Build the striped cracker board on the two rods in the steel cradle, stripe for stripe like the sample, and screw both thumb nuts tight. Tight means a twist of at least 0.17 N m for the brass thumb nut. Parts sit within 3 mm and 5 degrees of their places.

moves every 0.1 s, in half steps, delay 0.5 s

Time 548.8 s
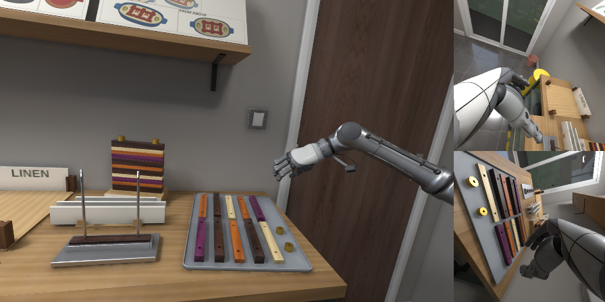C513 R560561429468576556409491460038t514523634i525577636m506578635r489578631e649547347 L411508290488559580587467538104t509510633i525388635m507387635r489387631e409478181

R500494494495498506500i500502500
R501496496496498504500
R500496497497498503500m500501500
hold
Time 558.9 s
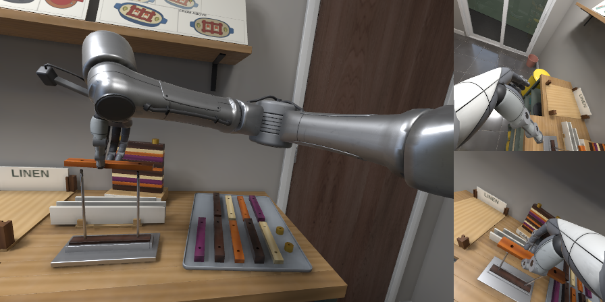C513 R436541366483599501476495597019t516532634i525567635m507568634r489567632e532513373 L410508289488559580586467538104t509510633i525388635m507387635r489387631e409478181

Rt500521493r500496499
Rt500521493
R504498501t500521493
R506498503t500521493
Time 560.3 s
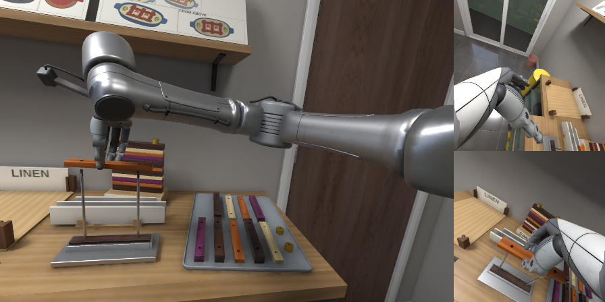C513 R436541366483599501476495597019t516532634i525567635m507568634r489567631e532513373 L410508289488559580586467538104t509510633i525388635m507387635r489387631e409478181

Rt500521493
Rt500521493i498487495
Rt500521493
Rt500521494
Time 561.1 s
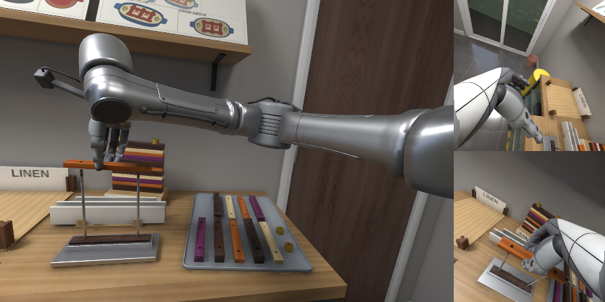C513 R435542367483599501478495597019t516532634i525567635m507568634r488567631e531514373 L410508289488559580586467538104t509510633i525388635m507387635r489387631e409478181

R504506498t500522493
R504508498501502501500t500522493i499488496
R503510500t500521493
R503510500t500521493
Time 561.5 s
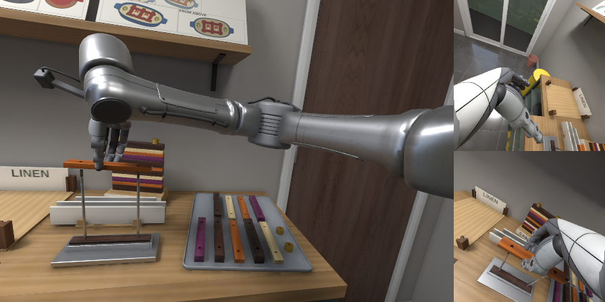C513 R435542367483599501478495597019t516532634i524567635m507567634r489566631e531514373 L410508289488559580586467538104t509510633i525388635m507387635r489387631e409478181

R506510500t500521493
R506508500499502501500t500521493
R504508501t499521493
R503508500500500500500t499521493m500497499
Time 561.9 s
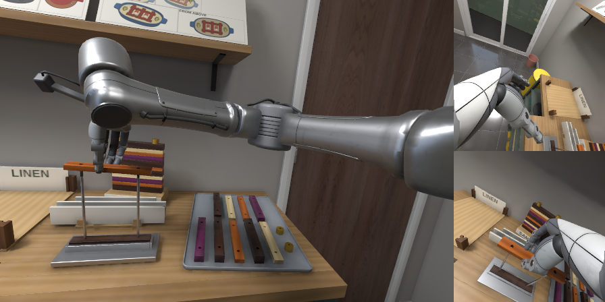C513 R435544366483598502479494598019t516532634i525567635m507567634r489567631e531515372 L410508289488559580586467538104t509510633i525388635m507387635r489387631e409478181

R503508500500496500500t499521493
R504508498500496500500t499521493
R504508498t499520494
R503506500t499520494i498489497
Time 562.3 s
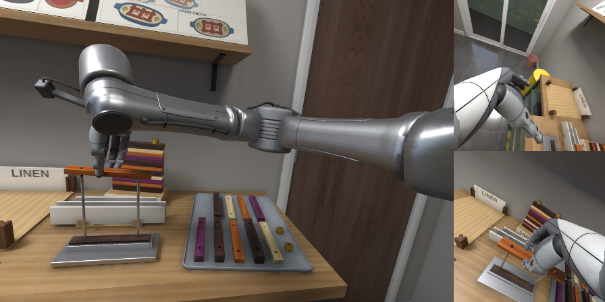C513 R435546366482598502480495598019t516532634i525567635m507567634r489567631e532517373 L410508289488559580586467538104t509510633i525388635m507387635r489387631e409478181

R503504500t499520494
Rt499520493
Rt499520494i499488496
Rt499519494
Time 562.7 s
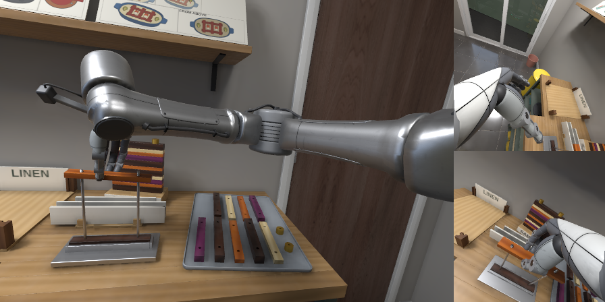C513 R435548366483598502478494597019t516532634i525567635m507568634r489567631e532518373 L410508289488559580586467538104t509510633i525388635m507387635r489387631e409478181

R501506501497500497500t499518494i499489496
R500522503494500492500t499518494
R500544503492500491500t499518494e490512494
R500564500t499519494
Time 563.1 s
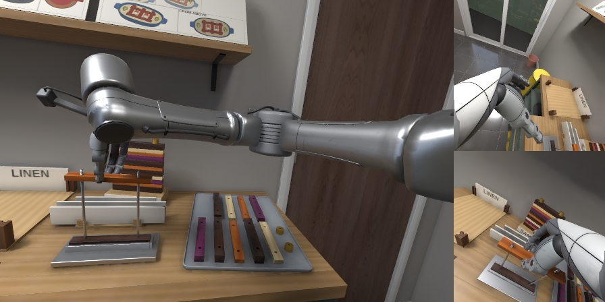C513 R435549366483598502478494597019t516532634i524567635m507568634r489567631e532518373 L410508289488559580586467538104t509510633i525388635m507387635r489387631e409478181

R503576500t499520493i499489496
R503580500t499521493i499488496
R504580501t499521493r500495498
R503580500t499522493m500496499e504542493
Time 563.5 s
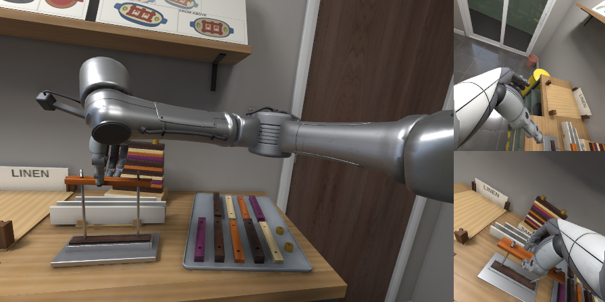C513 R435554367487599498478499597019t516532634i524567635m507568634r489566631e531520372 L410508289488559580586467538104t509510633i525388635m507387635r489387631e409478181

R503576500t499522493e500536492
R504566498t499522493
R506552500t499511497i499494498m500498499r500498499
R503532500t500500499i500499500m500500499r500500501
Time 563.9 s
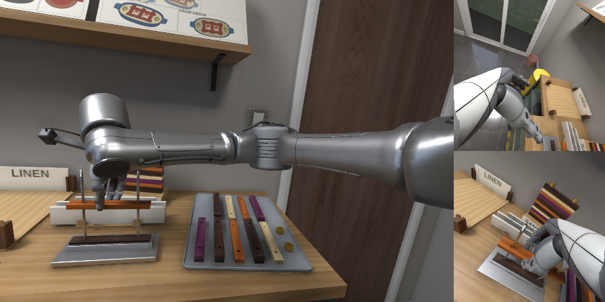C513 R435571367488599497477500597019t516532634i525567635m507568634r489566631e532529371 L410508289488559580586467538104t509510633i525388635m507387635r489387631e409478181

R503516500t500499500i500501500m500501500r500501500
Rm500501500
Rt500501500i500501500m500502500r500501499
Rt500500499i500502500m500502500r500502500
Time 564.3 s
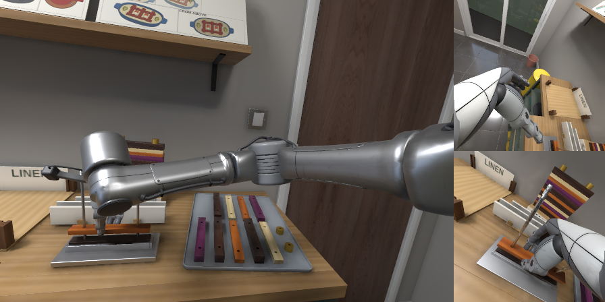C513 R435584367488599498477500597019t516532634i525567635m507567635r489566631e533534370 L410508289488559580586467538104t509510633i525388635m507387635r489387631e409478181

Rt500497500i500504500m500504500r500504500
Rr500503500
Ri500503500r500503500
R503490500r500504500
R503466500i500501500m500501501
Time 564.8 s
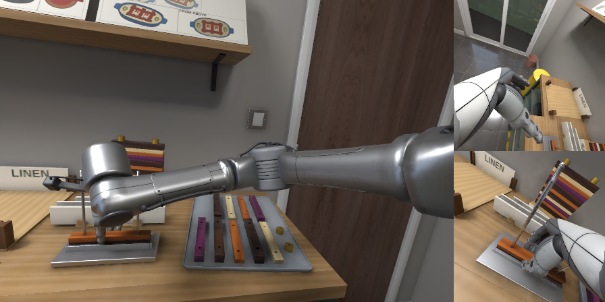C513 R435587367487599498477500597023t515530634i525569635m507569634r489568631e533537369 L410508289488559580586467538104t509510633i525388635m507387635r489387631e409478181

R503436500i500501500
R503408500e489446509
R503392500
R503384500
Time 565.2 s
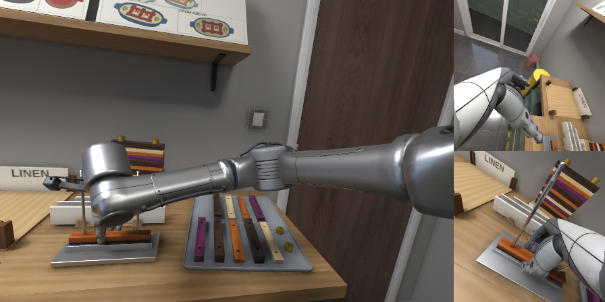C513 R435587367487599498478500597029t515527634i525573635m507573634r489572631e533537369 L410508289488559580586467538104t509510633i525388635m507387635r489387631e409478181

R503386500
R503384500e486436501
R507388498501498499500e489432501
R527408494501490499500e515450510
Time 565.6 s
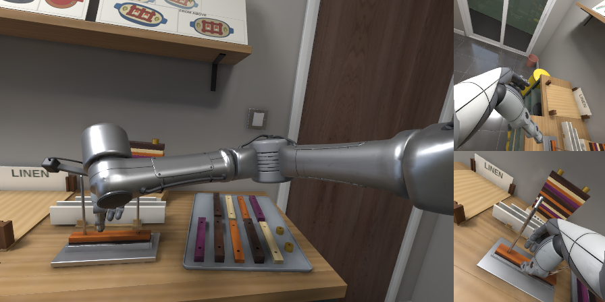C513 R435573367487599498478499597031t515527634i525574635m507574635r489575631e532528371 L410508289488559580586467537104t509510633i525388635m507387635r489387631e409478181

R551436491500480500500e548452527
R576466490499472499500e580460539
R593488489499464499500e602480542
R601500486499460499500e611496538
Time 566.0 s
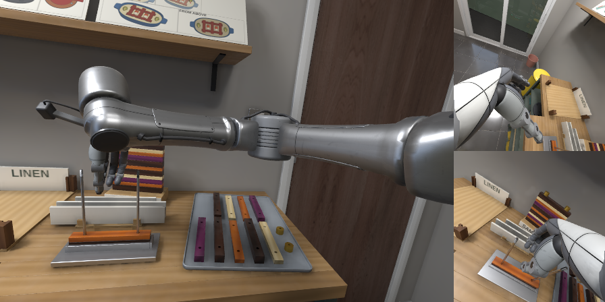C513 R435549367487599498477499597031t515527634i525574635m507574635r489575631e531515372 L410508289488559580586467538104t509510633i525388635m507387635r489387631e409478181

R603504487499460499500
R600508490499460499500
R595514499499460499500e619522517
R590520508499460499500e620524510
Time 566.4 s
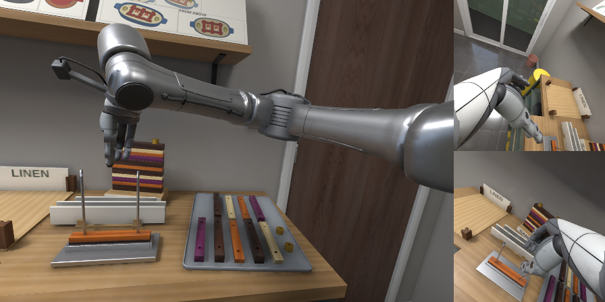C513 R446538364488599497463499593031t515527634i525574635m507574635r489575631e546507379 L410508289488559580586466537104t509510633i525388635m507387635r489387631e409478181

R583526515497460497500e619512502
R576534523499460499500
R570540530497460500500
R561550533497462500500
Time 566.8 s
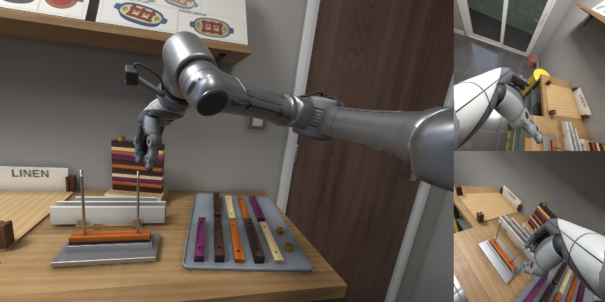C513 R464539362489599494441498581031t515527634i525574635m507574635r489575631e564508384 L410508289488559580586467537104t509510633i525388635m507387635r489387631e409478180

R552558535497462500500
R540568533500460500500
R530576532500460500500
R517584526500462500500
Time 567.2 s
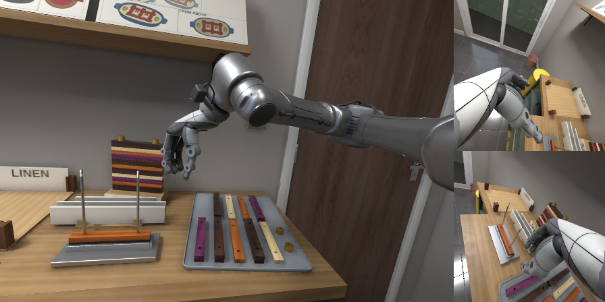C513 R483545366493599491418499558031t515527634i525574635m507574635r489575631e595511383 L410508289488559580587467537104t509510633i525388635m507387635r489387631e409478181

R507590525500462500500
R501596523500462500500
R498592520500464500500
R499574513500474500500
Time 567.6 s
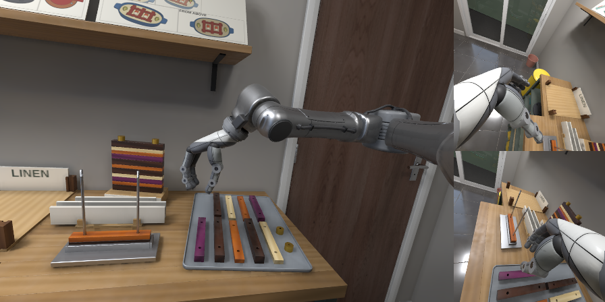C513 R492558373496599489405500532031t515527634i525574635m507574635r489575631e608512380 L411508289488559580587467537104t509510633i525388635m507387635r489387631e409478181

R499550504500484500500
R501528501500492500500
R500512500501496501500
R500504500501498501500
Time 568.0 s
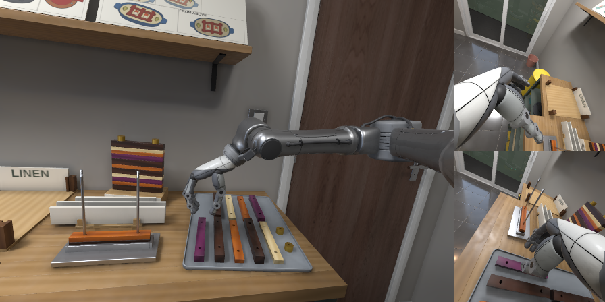C513 R494577378499599488400500505031t515527634i525574635m507574635r489575631e607520380 L410508290488559580586467538104t509510633i525388635m507387635r489387631e409478181

R501502499
hold
R501500499
hold
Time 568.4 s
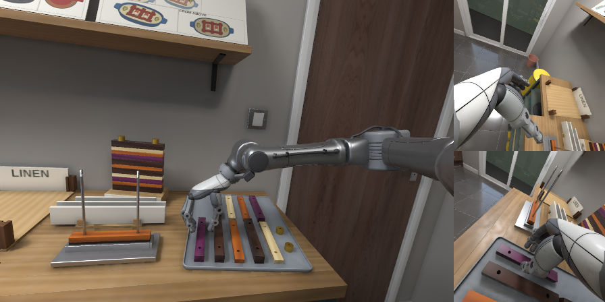C513 R493587380501599487400500494031t515527634i525574635m507574635r489575631e605523380 L410508290488559580586467538104t509510633i525388635m507387635r489387631e409478181

hold
hold
hold
R500498497
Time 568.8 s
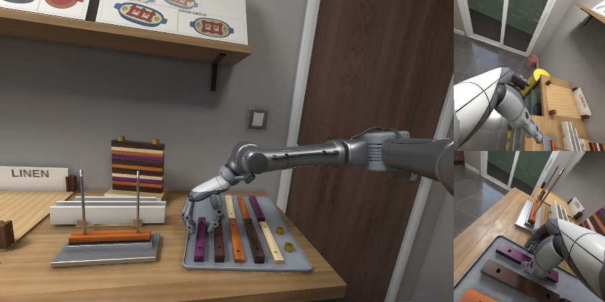C513 R493588380501599488400500493031t515527634i525574635m507574635r489575631e605524380 L410508290488559580586467538104t509510633i525388635m507387635r489387631e409478181

hold
R500498497
R500498497
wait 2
R501512499500498500500
R501526499
R501534499
R501530499e492512500
R501518499
hold
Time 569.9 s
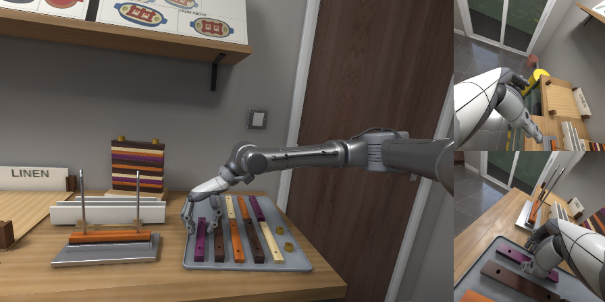C513 R493588380501599488400500493031t515527634i525574635m507574635r489575631e604525380 L410508289488559580586467538104t509510633i525388635m507387635r489387631e409478181

hold
Rt500502500i500499500m500498500r500498500
Rt501505500i500496500m500495500r500495500
Rm500495500
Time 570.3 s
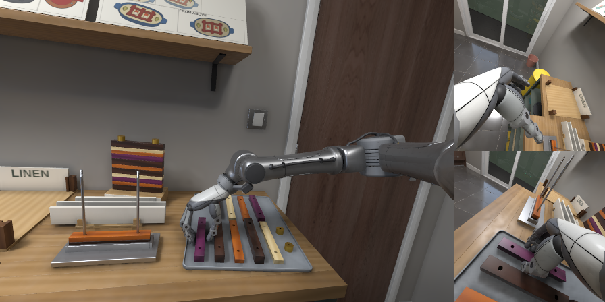C513 R493595380501599488400500492031t515527634i525574635m507574635r489575631e603527380 L410508290488559580586467538104t509510633i525388635m507387635r489387631e409478181

Rt501504500i500496500m500495500r500495500
Rt501504500i500496500m500496500r500496500
Rt500501500i500501500m499499500r500496500
Rt501512496i499495498m499496498r500496500
Rt502524492i499489496m499493497r500497499
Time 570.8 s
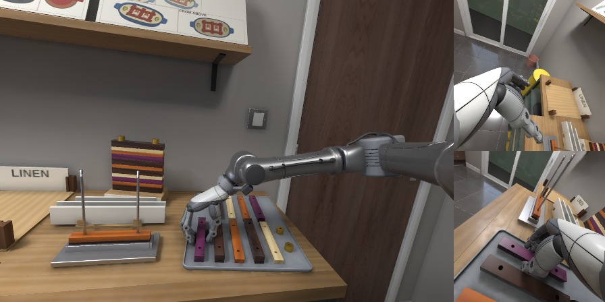C513 R493595380501599488400500492027t515529634i525573635m507572635r489573631e603527380 L410508290488559580586467538104t509510633i525388635m507387635r489387631e409478181

Rt503527490i498486495m500492496r500496499
Rt502526490m500492496r500495498
Rt502526490i498485495m500491496
Rt502526490
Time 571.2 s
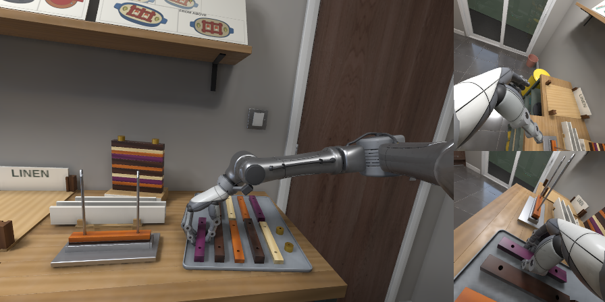C513 R493595380501599488400500492022t515531634i525569635m506568636r489568632e603527380 L410508289488559580586467538104t509510633i525388635m507387635r489387631e409478181

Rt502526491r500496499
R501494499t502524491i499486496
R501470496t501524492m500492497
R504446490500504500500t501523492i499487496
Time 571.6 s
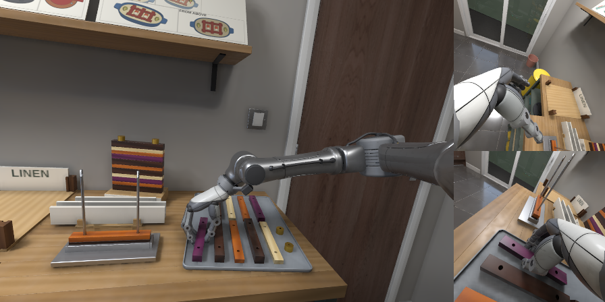C513 R493595380501599488400500492018t516534633i524569635m506568635r489567631e603527380 L410508290488559580586467538104t509510633i525388635m507387635r489387631e409478181

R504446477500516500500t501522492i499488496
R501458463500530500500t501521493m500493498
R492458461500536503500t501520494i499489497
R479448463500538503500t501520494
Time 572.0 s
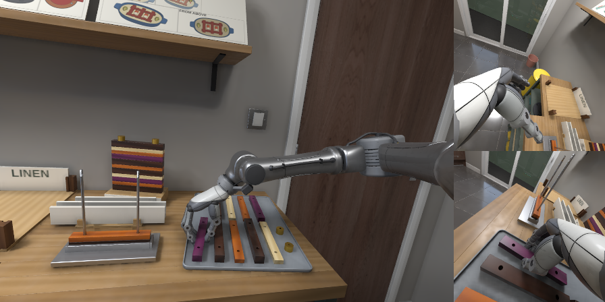C513 R493594380501599488400500492018t516533634i524568635m506568635r489567631e603527380 L410508290488559580586467538104t509510633i525388635m507387635r489387631e409478181

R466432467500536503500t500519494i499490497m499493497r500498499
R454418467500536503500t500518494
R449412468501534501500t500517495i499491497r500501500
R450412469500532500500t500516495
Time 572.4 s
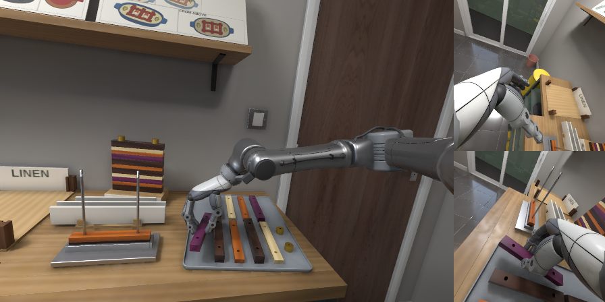C513 R493583374498599488401499510019t516533634i525568635m507568636r489565631e607523379 L411508289488559580586467538104t509510633i525388635m507387635r489387631e409478181

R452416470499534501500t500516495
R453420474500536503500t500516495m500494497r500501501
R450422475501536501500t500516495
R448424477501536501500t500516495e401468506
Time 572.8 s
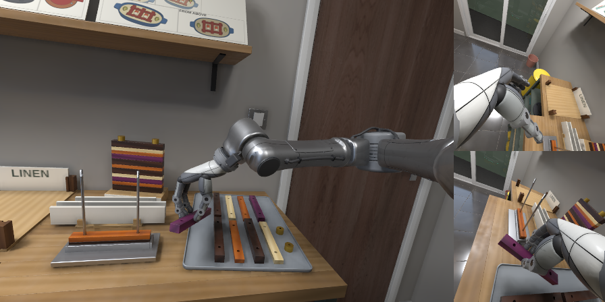C513 R484567367493599489407498536019t516533634i525568635m506568636r489564630e599524381 L410508290488559580586467538104t509510633i525388635m507387635r489387631e409478181

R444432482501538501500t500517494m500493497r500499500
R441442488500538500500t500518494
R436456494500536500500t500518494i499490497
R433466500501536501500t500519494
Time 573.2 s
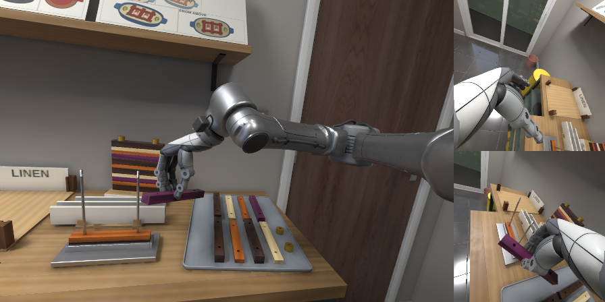C513 R475553363490599491417497556019t516533634i525568635m507568636r489565631e587522383 L410508290488559580586467538104t509510633i525388635m507387635r489387631e409478181

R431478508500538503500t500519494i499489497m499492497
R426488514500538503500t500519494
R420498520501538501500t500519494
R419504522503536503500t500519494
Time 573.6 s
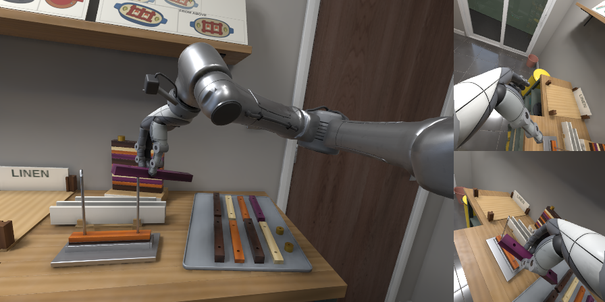C513 R461539360487599494437496578019t516533634i525568635m507568635r489564631e560515383 L410508289488559580586467538104t509510633i525388635m507387635r489387631e409478181

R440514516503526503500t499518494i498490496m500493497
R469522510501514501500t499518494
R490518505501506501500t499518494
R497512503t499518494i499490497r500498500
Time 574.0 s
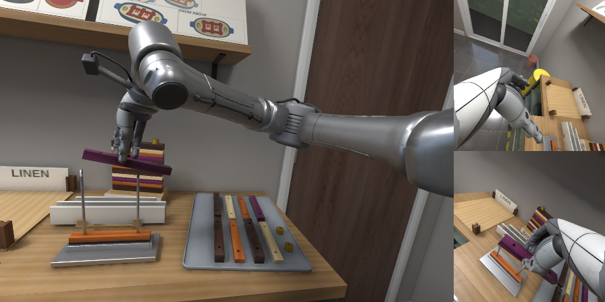C513 R445536363485599497461496592019t516533634i525568635m507568635r489564631e541513377 L410508289488559580586467538104t509510633i525388635m507387635r489387631e409478181

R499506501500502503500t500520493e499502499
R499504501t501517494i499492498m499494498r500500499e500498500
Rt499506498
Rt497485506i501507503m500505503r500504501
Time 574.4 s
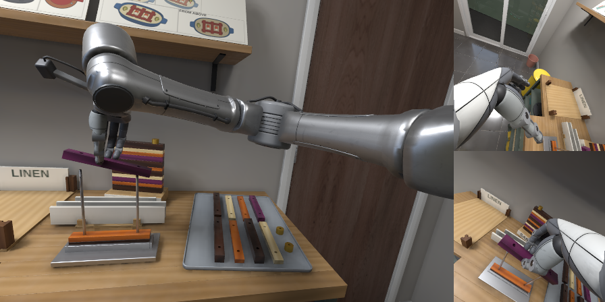C513 R436539366484599500473495596019t516533634i525568635m507568635r489564631e532514373 L410508289488559580586467538104t509510633i525388635m507387635r489387631e409478181

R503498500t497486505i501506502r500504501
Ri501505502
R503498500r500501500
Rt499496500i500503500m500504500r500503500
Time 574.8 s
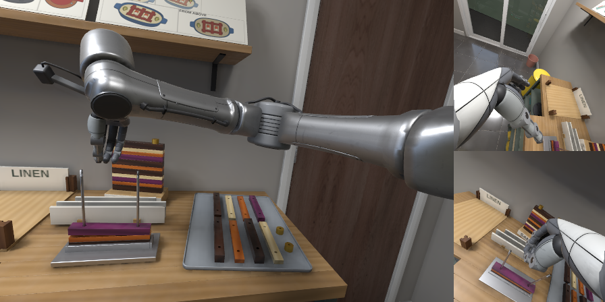C513 R435540366483599501474495597000t519549629i524560633m506560633r489563630e531514373 L410508289488559580586467538104t509510633i525388635m507387635r489387631e409478181

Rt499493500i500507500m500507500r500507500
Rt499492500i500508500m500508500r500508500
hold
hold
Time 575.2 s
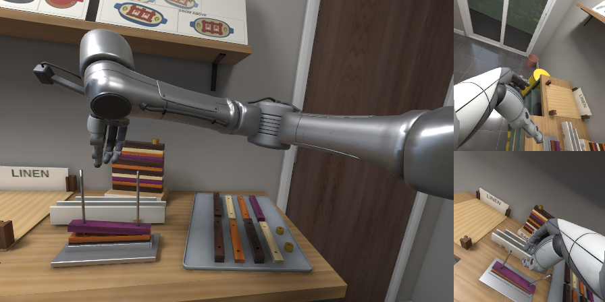C513 R435540366483599501474495597014t516536634i525566635m506566636r489567631e531514372 L410508289488559580586467538104t509510633i525388635m507387635r489387631e409478181

hold
hold
hold
hold
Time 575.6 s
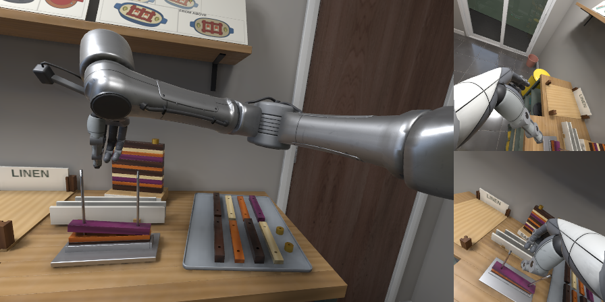C513 R435540366483599501474495597030t515528634i525574635m507574636r489575631e531514372 L410508289488559580586467538104t509510633i525388635m507387635r489387631e409478181

hold
R507498501
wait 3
R522496506t500499500i500501500m500501500r500501500
R542494510
R562490518t500499500e555476528
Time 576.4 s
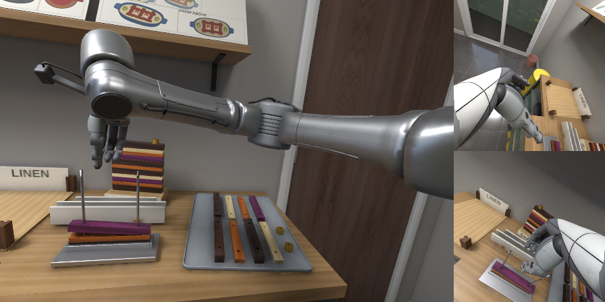C513 R435540366483599501474495597031t515527634i525574635m507575636r489575631e532514373 L410508289488559580586467538104t509510633i525388635m507387635r489387631e409478181

R569490519e563466532
R556490515
R534494507
R520498505
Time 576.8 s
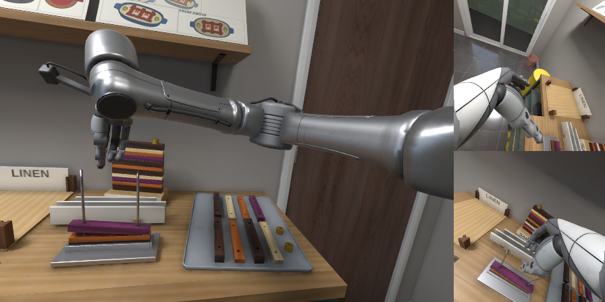C513 R439540367483599501474495597032t515527634i525575635m507575636r489576631e535514374 L410508289488559580586466537104t509510633i525388635m507387635r489387631e409478181

R514498502
R511498502
R510496501
R507496501
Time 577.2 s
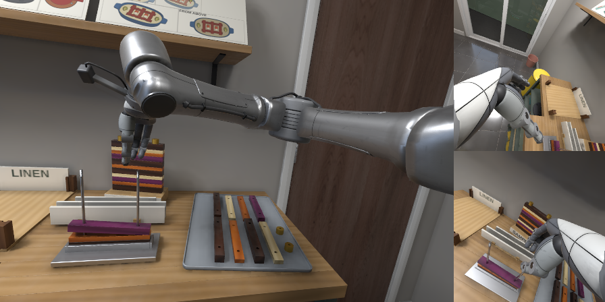C513 R449538370482598501475495597033t515526634i525575635m507576636r489576631e545510379 L411508289488559580587467537104t509510633i525388635m507387635r489387631e409478181

R506498500
hold
R503498500
hold
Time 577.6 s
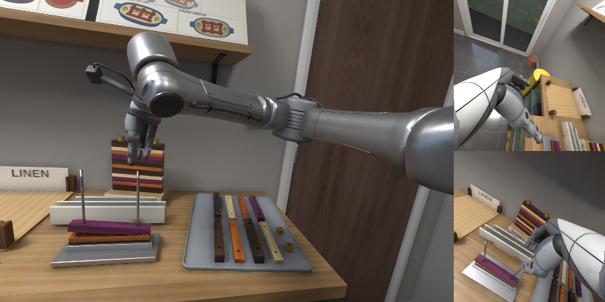C513 R451538371483599501474495597033t515526634i525575635m507576636r489576631e547510380 L410508289488559580586467538104t509510633i525388635m507387635r489387631e409478181

hold
R475500491499504499500
R447504485496506496500e438480477 Le499502504
R422516479495510493500e419468465
R419528479495510493500
R447560485
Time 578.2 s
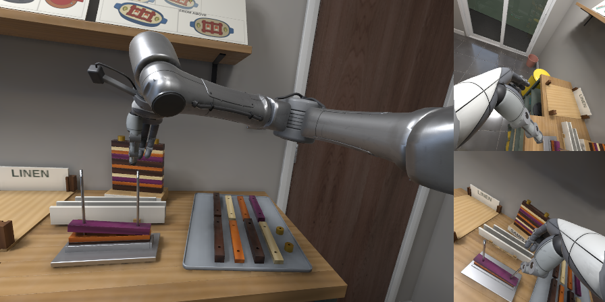C513 R452538371483599501474495597033t515526634i525575635m507576636r489576631e548510380 L410508289488559580586467538104t509510633i525388635m507387635r489387631e409478181

R481588494499502499500
R501606501e497560497
R504606501e500556497
R504598498
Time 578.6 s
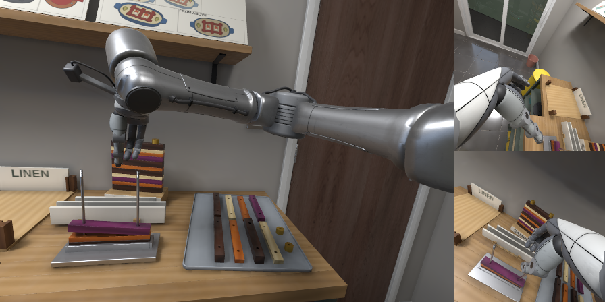C513 R442540369486599499478498598033t515526634i525575635m507576636r489576631e538506376 L410508289488559580586467538104t509510633i525388635m507387635r489387631e409478181

R503588497
R501564499
R503548500
R504536501
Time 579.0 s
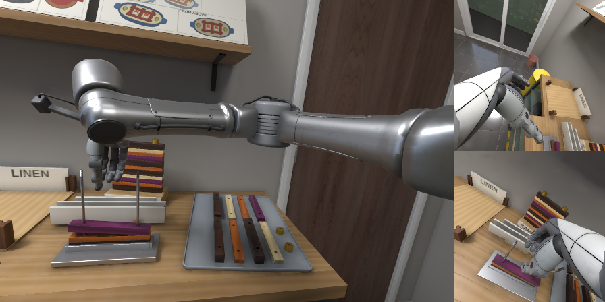C513 R435556367489599497481501598033t515526634i525575635m507576636r489576631e531514372 L410508289488559580586467538104t509510633i525388635m507387635r489387631e409478181

R506532500
R503518500
hold
hold
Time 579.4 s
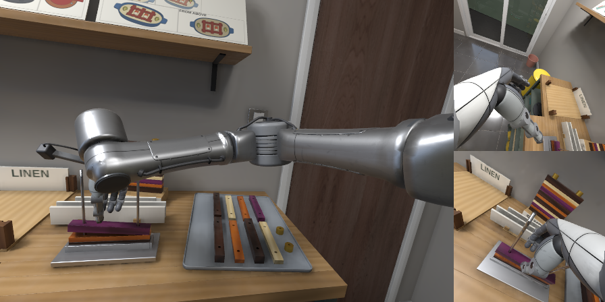C513 R435574366489599497481501598033t515526634i525575635m507576636r489576631e531524371 L410508289488559580586467538104t509510633i525388635m507387635r489387631e409478181

Rt500501500i500498500m500498500r500498500
Rt501504501i500495500m500494500r500495500
Rt501508501
Rt501504500i500495500m500494500r500495500
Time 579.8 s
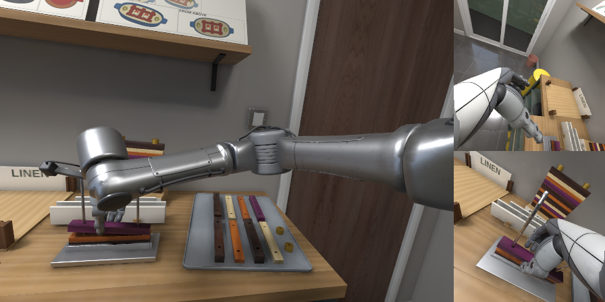C513 R435581367488599497481500598033t515526634i525575635m507576636r489576631e531528371 L410508289488559580586467538104t509510633i525388635m507387635r489387631e409478181

Rt500500499i500495500m500495500r500495500
Rt501506498i500498499m500498499r500494500
Rt502517496i499494498m500497498
Rt503527492i499490497m500496498
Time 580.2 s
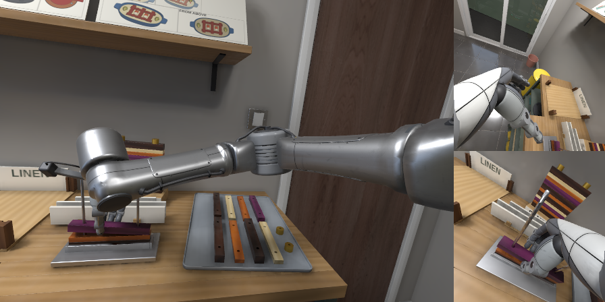C513 R435581367488599497481500598028t515528634i525572635m507572636r489573631e531528371 L410508289488559580586467538104t509510633i525388635m507387635r489387631e409478181

Rt503530489i498487495m500493497r500495498
Rt503527490r500493498
Rt502525491r500493498
Rt502524492i499488496r500494498
